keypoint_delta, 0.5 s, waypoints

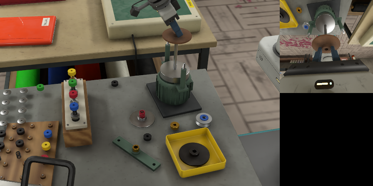R 121 723 1200, 45 88 12, -27 0 96, 31. Base. Camera 1020, 0 64 77, 100 0 0

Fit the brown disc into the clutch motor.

R499582500492499529509499470
